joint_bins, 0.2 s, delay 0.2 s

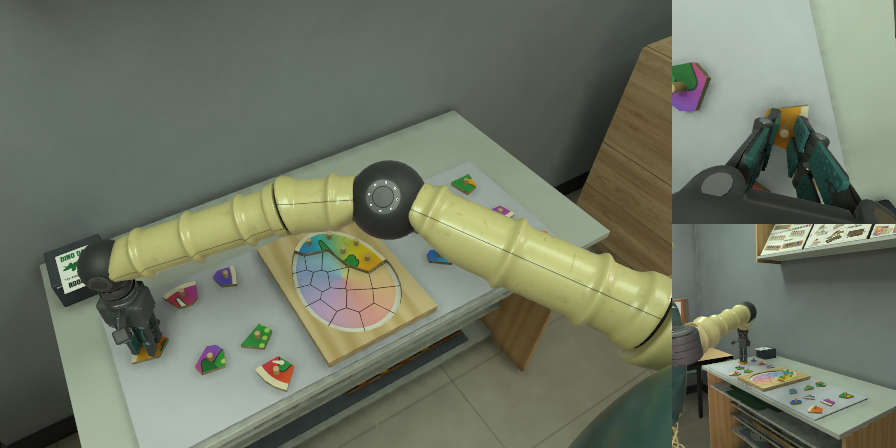R joints 102 -13 52 47 -51 -71 -80, 889 249 41, 0 0 -100, 78 63 -1, 20. Torso joints 520. Camera 215 369 944, 50 -48 -72, -71 -70 -2

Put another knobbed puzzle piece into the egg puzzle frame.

128 128 128 128 128 128 128 22 128
